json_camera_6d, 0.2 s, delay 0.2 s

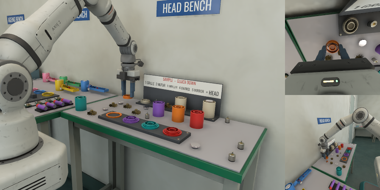R -72 -5 1104, -2 97 24, 79 16 -59, 42. Camera 315, 2 -97 -24
{"arm": {"position": [-0.072, -0.005, 1.104], "rotation": [0.609, -0.174, 0.774, 0.793, 0.163, -0.587], "gripper": 0.042}}

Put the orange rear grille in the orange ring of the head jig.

{"arm": {"position": [-0.089, 0.008, 1.014], "rotation": [0.609, -0.170, 0.775, 0.793, 0.162, -0.587], "gripper": 0.033}}
